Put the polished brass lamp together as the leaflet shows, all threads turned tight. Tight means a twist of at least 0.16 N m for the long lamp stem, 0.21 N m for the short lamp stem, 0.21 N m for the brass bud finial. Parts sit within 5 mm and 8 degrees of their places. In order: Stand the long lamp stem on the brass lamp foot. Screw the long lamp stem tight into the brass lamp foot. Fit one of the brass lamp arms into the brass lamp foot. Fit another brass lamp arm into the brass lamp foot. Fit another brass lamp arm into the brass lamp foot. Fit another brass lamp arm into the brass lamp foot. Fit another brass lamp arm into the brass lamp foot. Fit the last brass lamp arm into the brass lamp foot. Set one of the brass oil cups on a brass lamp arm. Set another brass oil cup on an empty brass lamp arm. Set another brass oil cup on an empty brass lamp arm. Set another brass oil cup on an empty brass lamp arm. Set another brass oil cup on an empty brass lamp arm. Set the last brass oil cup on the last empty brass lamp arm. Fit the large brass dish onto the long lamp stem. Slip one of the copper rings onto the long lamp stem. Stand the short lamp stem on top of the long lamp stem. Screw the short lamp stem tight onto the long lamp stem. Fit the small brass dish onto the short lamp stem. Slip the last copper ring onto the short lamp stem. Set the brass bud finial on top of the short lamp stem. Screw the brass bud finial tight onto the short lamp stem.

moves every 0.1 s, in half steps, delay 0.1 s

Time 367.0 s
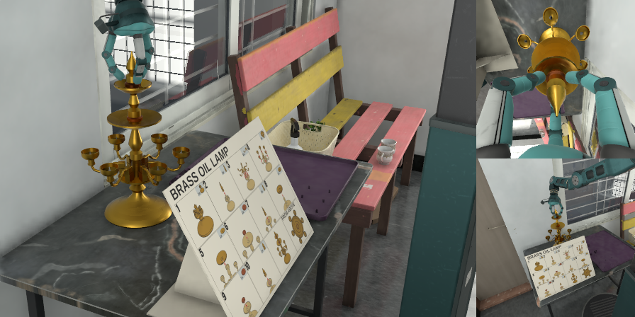C523 R447595578499600501452499588038t500473652i523513652m476514652e503528583

hold
Rt500502500i499499500m501499500
Rt500508500i494497500m506496500
R500500500500502500500t500501500i499500500m501499500
Rt500505498i493496498m507496498
R500500500500504500500t500503500i498499500m503499500
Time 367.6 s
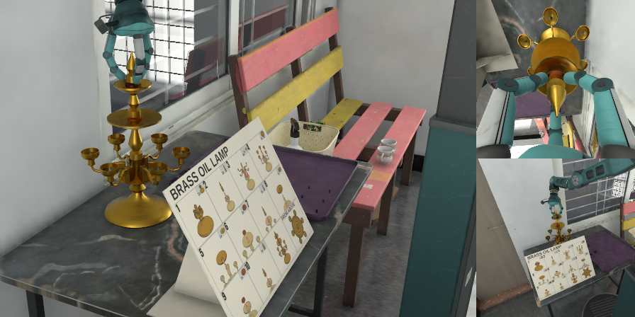C523 R446595578499600501452499588030t500478652i520512652m480512652e503528583

R500500500500526500500i497498501m503498501
R500500500500556500500t500499500i499500500m501499500
R501500502500586500500t500504497i493496496m508495496
R500500500500606500500t500509495i487492492m514492492
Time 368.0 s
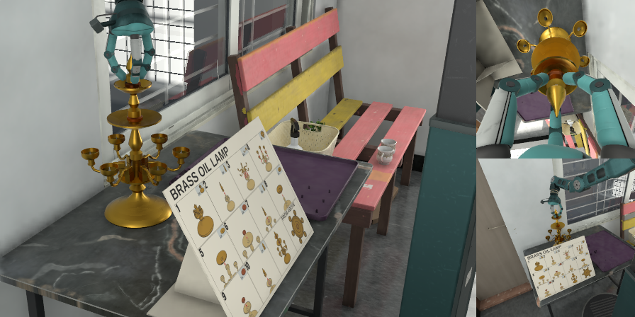C523 R446595578499600501472499596027t500479653i519511653m481511653e507536583

R502500499500616500500t500511495i486492492m515491492
R502498499501620502500m514492492
R503498496501620502500m513492493
R501498497501618502500
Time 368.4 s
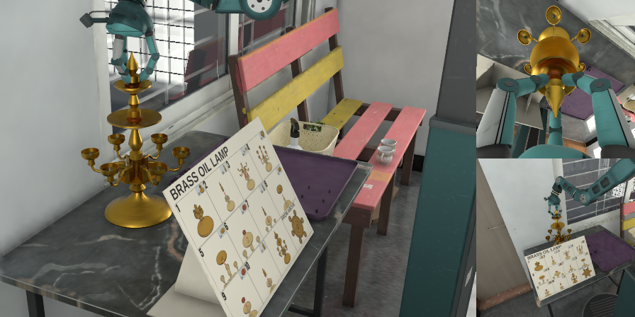C523 R446595578501600502552498585024t500480651i517510651m483510652e518553581

R501498497499610503500
R501498497501596502500
R499498498500560500500
hold
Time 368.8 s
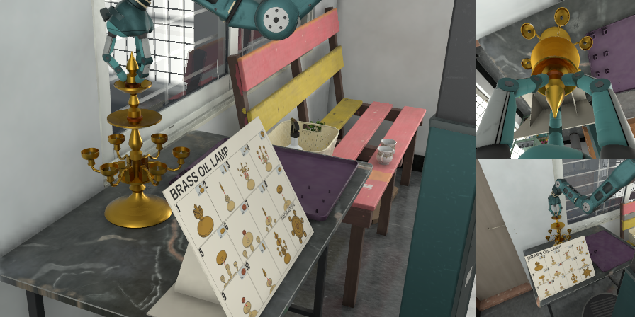C523 R447595578501600500598499521024t500480651i517510651m483510651e525561576

hold
hold
Rt500506498i493496497m507496497
Rt500501500i499500500m501500500
Rt500499500i501500500m499500500
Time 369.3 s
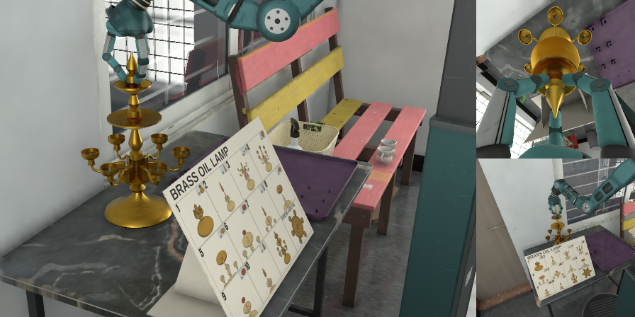C523 R446595578501600500599499512024t500480651i517510651m483510652e525561575

R499498498500494500500t500498500i501501500m499501500
R500500500500470500500t500498499i501501499m499501499
R500500500500442500500t500497499i501501499m498501499
R501500502500412500500t500499500m498501500
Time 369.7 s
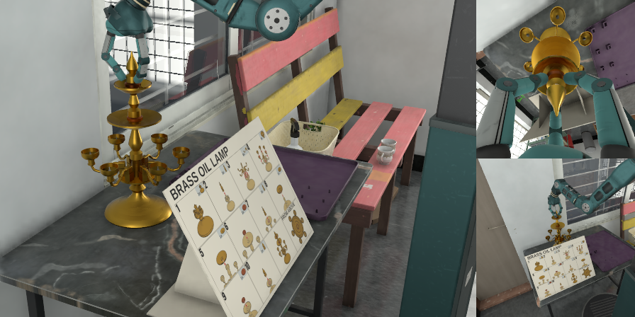C523 R446595578501600501598499521029t500477651i520512652m481511652e525560576

R501500502500392500500
R501500502500384500500
R498500501500382500500t500498501i501501501m498501501
R498500501499380498500
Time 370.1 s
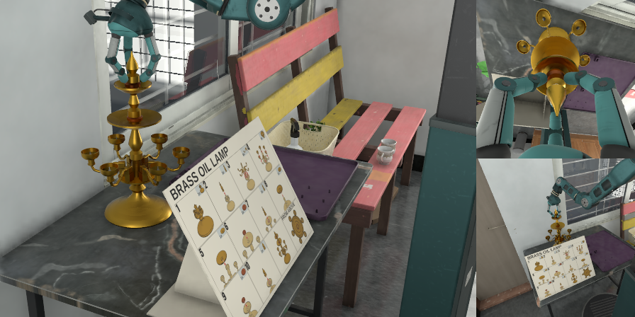C523 R447595578500600502557499582031t500476651i521512651m479512652e519555581

R500500500499384498500i502501501m498501500
R500498500498402501500t500498500m498501500
R500498500498422501500
R500498500500440500500t500499500
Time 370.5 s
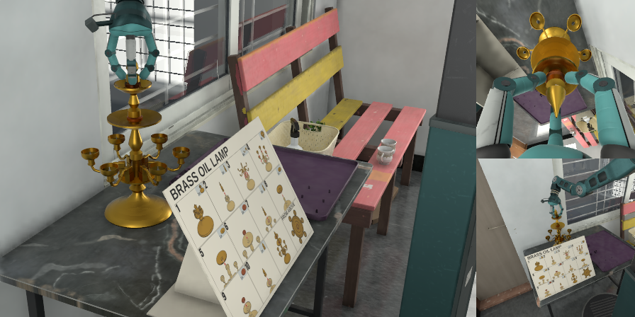C523 R446595578499600501478499598035t500474652i522513652m477513652e508539583

R502498499500466500500i501501500
R502500499
hold
hold
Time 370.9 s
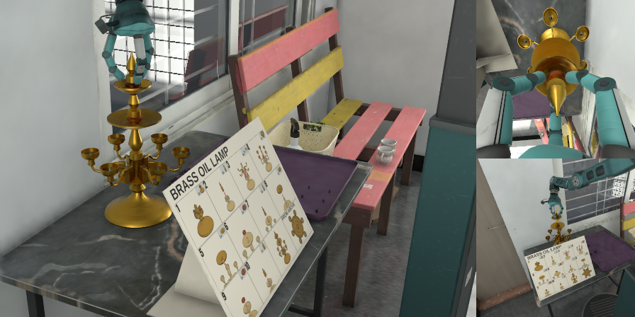C523 R447595578498600500452499588037t500473652i523513652m477513652e504529583

Rt500503500i497499500m503498500
Rt500508500i493496500m508495500
R500500500500502500500t500501500i498499500m502499500
R500500500500508500500t500505498i493496497m508496497
R498500501500530500500t500503500i497499500m500500499
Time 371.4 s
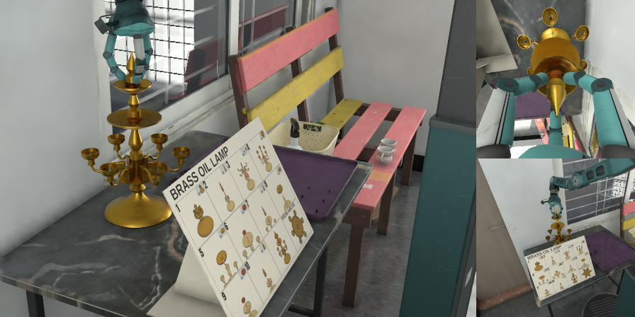C523 R446595578499600500453499588028t500478652i520511652m481511653e504529583

R500500500500558500500t500503501i501501501m499500500
R500500500500588500500t500501500i498499500m504498499
R501500502500608500500t500505497i491495496m511494496
R503500501500616500500t500510494i485492492m516491492
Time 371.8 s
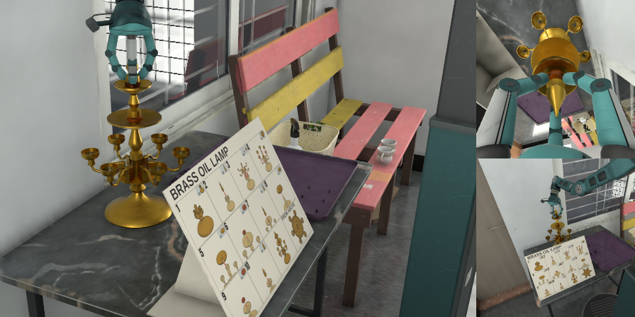C523 R446595578499600501491499600027t500479653i519511652m481511652e510541583

R502500499500620500500t500511494
R501500497500620500500
R501498497501618502500i488493494m513492493
R501498497501608502500
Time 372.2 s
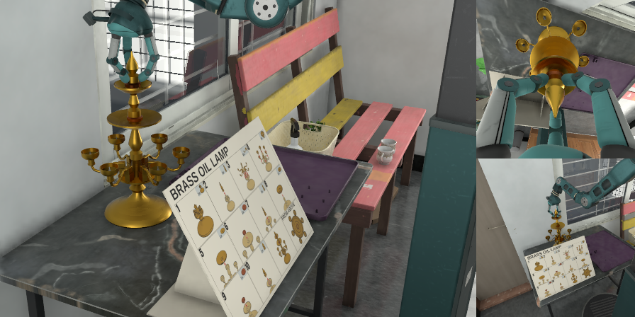C523 R447595578501600501571498570023t500479651i517510651m483510651e521556580

R499498498499592503500
R499498498501556502500
hold
R497498499500504500500
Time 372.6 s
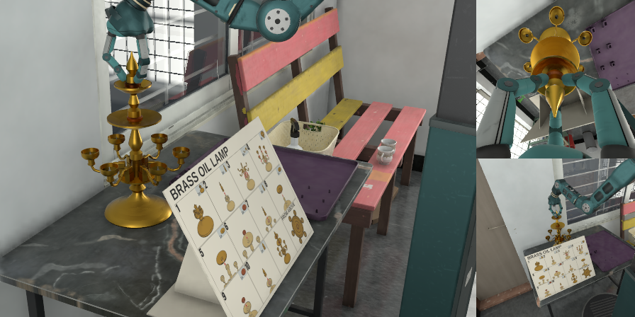C523 R447595578501600501599499513023t500479651i517510651m483510651e525561575

R497498499500500500500
Rt500508496i491494495m510494495
Rt500503499i497498499m503498499
R499498498500498500500t500499500i501500500m499500500
Rt500499500
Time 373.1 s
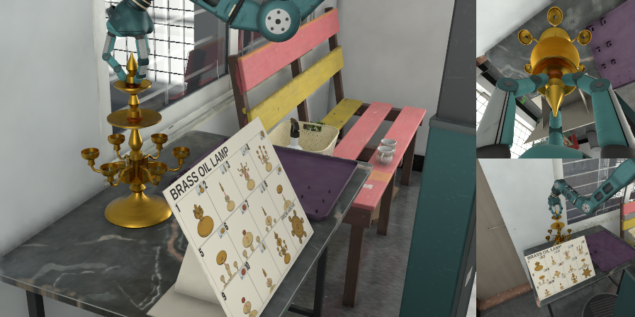C523 R447595578501600501599499511025t500479651i518510652m483510652e525561575

R499498498500492500500t500498500i501501500m499501500
R500500500500470500500t500498500i501501500m498501500
R500500500499442498500t500498500
R501500502499412498500t500499500i501500499
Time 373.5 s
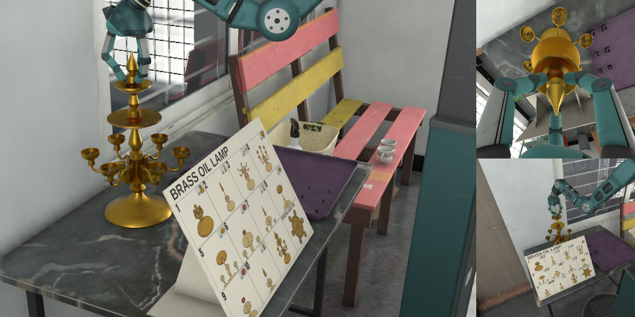C523 R446595578500600501596500527030t500476651i520512652m481511652e525561576

R499500503500392500500
R499502503500382500500
R500500500500380500500t500499500i502501500m498501500
R500498500499382498500i502501501m497502500
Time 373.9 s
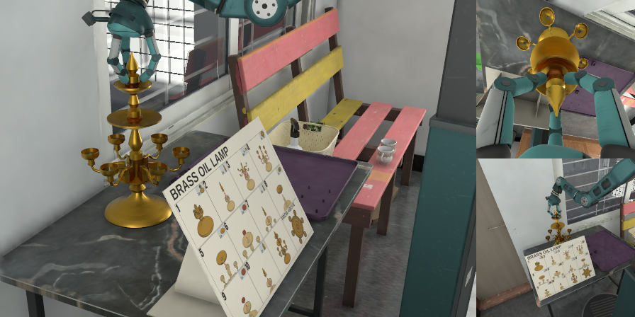C523 R446595578500600502547498588031t500476651i521512651m480512652e519554581

R499498498497384499500t500498501i502501501
R499498498497404499500t500498501i502501501
R500500500500424500500
R500500500500440500500
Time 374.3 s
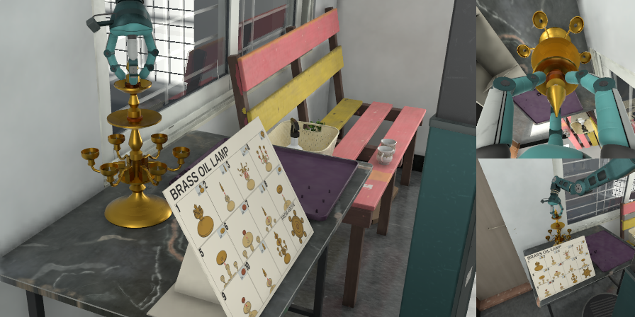C523 R446595578499600501473499596037t500473652i523513652m477513652e508538583

R500498500500464500500
hold
hold
hold
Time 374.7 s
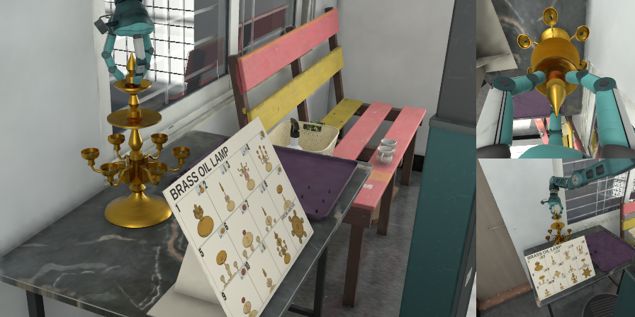C523 R446595578499600501452499588037t500473652i523513652m477513652e503527583

Rt500503500i498499500m502499500
R500500500500502500500t500505500i493496500m507496500
Rt500505500i496498500m508495500
R500502500500506500500t500505500i496498500m503498500
R500502500500530500500t500505500i496498500m499501500
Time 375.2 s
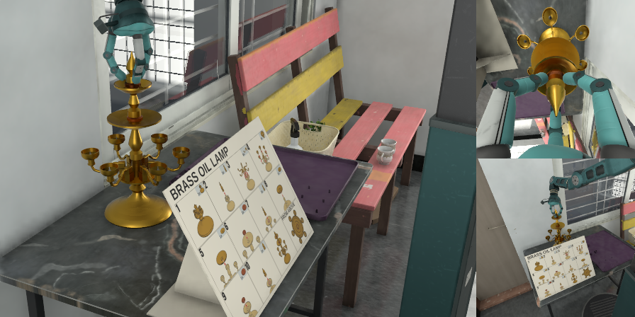C523 R446595578499600501453499588028t500478653i519511652m481511653e503528583

R500500500500558500500t500503499i496498498m505497498
R501500502500588500500t500507496i490494495m512493494
R501502502500610500500t500511494i485491492m518489491
R503500501500618500500t500512494i485492492
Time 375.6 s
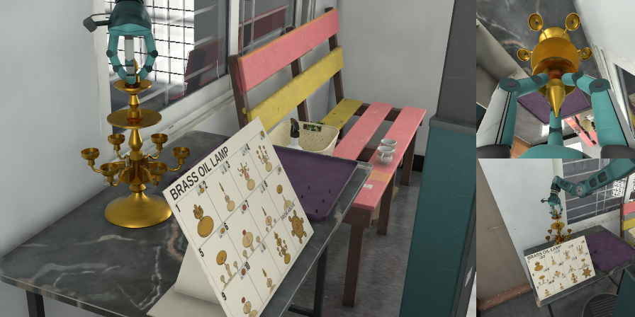C523 R446595578500600502501499600024t500480652i517510652m482510652e510541583

R503498501500620500500t500511495m517490491
R502500499501620502500
R502498499501618502500
R502498499501608502500
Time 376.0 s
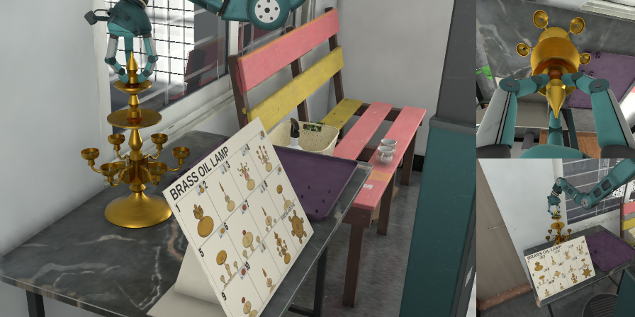C523 R446595578501600501579498562023t500480652i517510652m482510652e521556580

R501498497501592502500
R501498497501556502500
hold
hold
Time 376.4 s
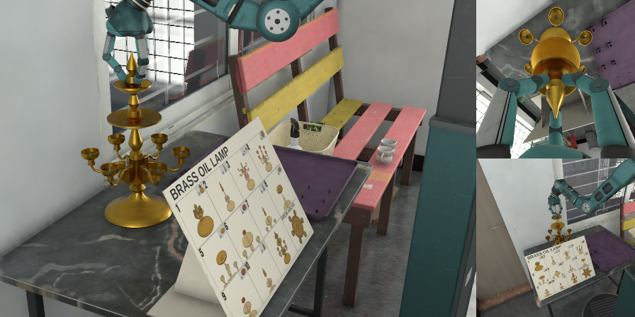C523 R446595578500600500599500512023t500480652i517510652m482510652e525561575

Rt500509496i488494494m514492493
Rt500505498i492497497m509495496
Rt500502499i497499499m503498499
Rt500499500i501500500m499500500
Rt500499500
R500500500500494500500t500498500i501501500m499501500
R502500499500470500500t500498500i501501500m498501500
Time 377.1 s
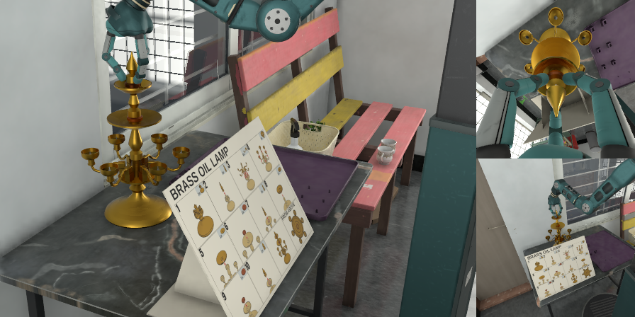C523 R446595578500600501599499512027t500479652i519511652m481511652e525561575

R503500501499442498500t500496500i503502500m496502500
R501500502499412498500i503502499
R499500503500392500500
R499500503500384500500t500499500i502501500
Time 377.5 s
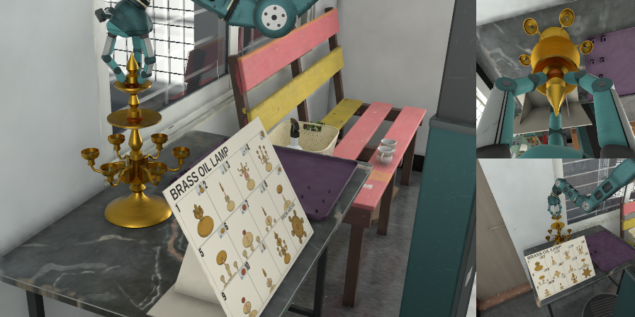C523 R447595578501600501586499551034t500475652i521512652m478513652e523559578

R498500501500382500500t500499500
R498500501498382501500
R500498500497384499500t500499500
R500498500499404498500m499500500
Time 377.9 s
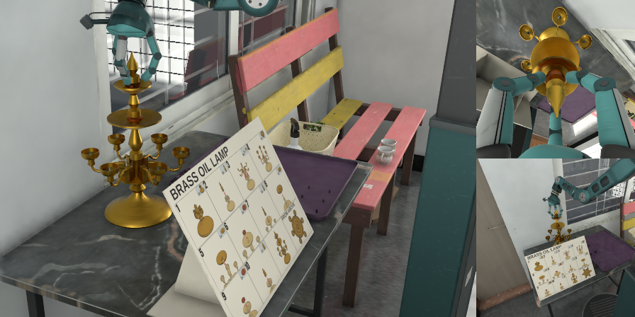C523 R446595578499600502516498599037t500474652i523513652m477513652e514547583

R500498500500426500500
R500500500500440500500
R500498500500464500500
hold
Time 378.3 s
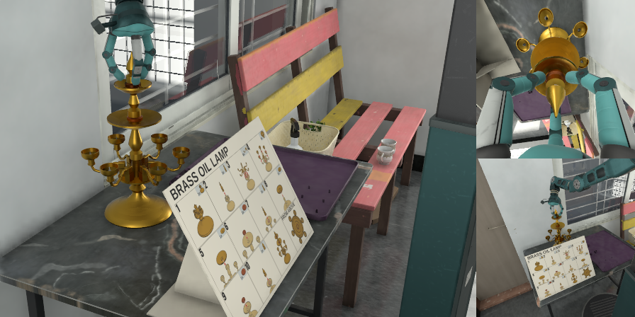C523 R446595578499600501457499590037t500473652i523513652m476514653e504530583

R502502499500498500500
hold
hold
Rt500502500i498499500m503499500
R500500500500502500500t500507500i493496500m504497500
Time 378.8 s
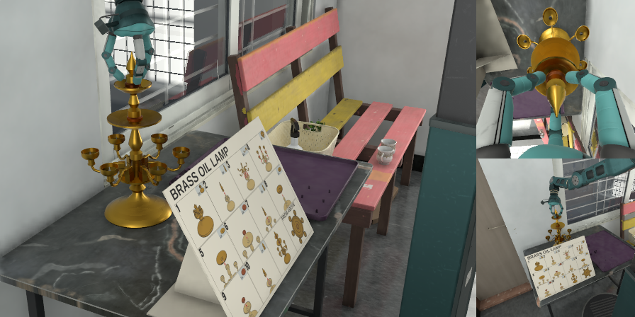C523 R446595578499600501452499588037t500473652i523513652m476514653e503528583

Rt500509500i492495500
R501500502500506500500t500504500i496498500m505497500
R499500503500530500500t500501500i501500500m505497500
R499500503500558500500t500506497i491495496m509495496
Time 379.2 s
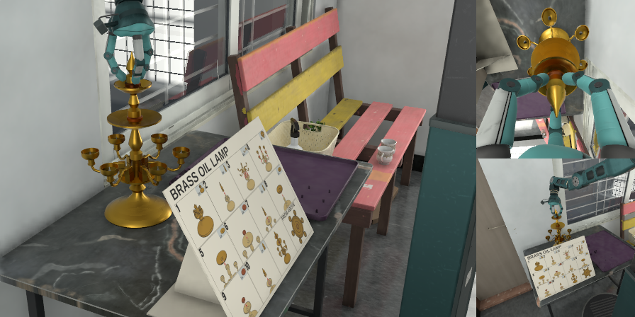C523 R446595578499600501456499590027t500479653i518511653m480511653e504529583

R500500500500588500500t500520490i475486485m523487486
R500500500500608500500t500531481i463479471m534480472
R500500500500618500500
R500498500501620502500t500532479i462478467m536479470
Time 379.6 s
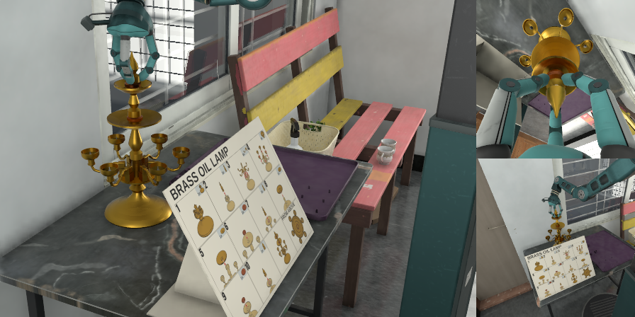C523 R446595578500600501523499597022t500481651i517510652m483510651e513546583

R500498500501620502500
R500498500498618501500i462477467
R500498500498608501500t500531480i462477467
R500498500501592502500
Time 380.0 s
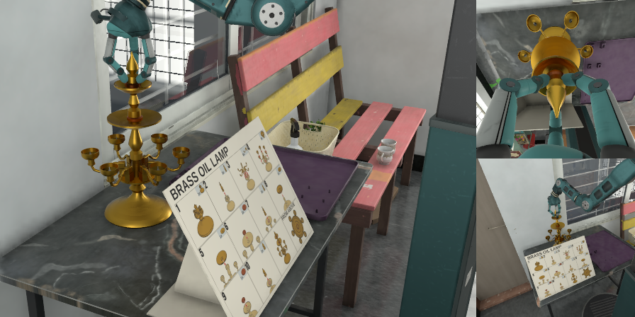C523 R446595578501600500590499544021t500481651i517510652m484509651e523559578

R500496500501556502500
hold
Rt500529482i464478470m533481474
Rt500524487i470481478m527484481
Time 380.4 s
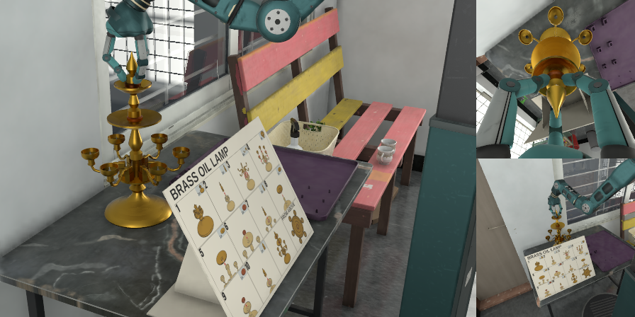C523 R446595578501600501599499511021t500481651i517510652m484509651e525561575

R500496500500500500500t500517492i478486486m520488488
Rt500506498i492495497m507496497
R500498500500498500500t500500499i500500501m501500500
Rt500499500i501500500m499500500
Rt500499499i501501499m499500499
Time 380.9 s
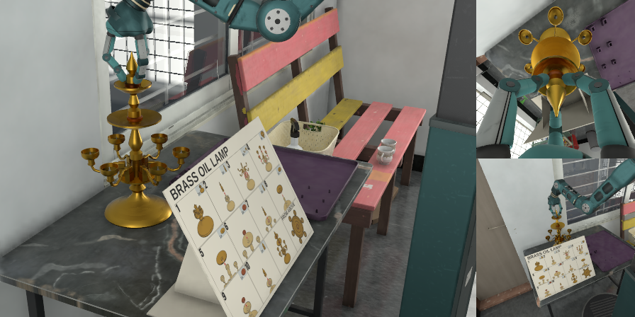C523 R446595578501600501599499512025t500480652i518510653m482510652e525561575

R500500500500498500500t500499499i501501499m499501499
Rt500495499i505503499m496503499
Rt500491501i509505500m491505500
R503500501500494500500i507504500
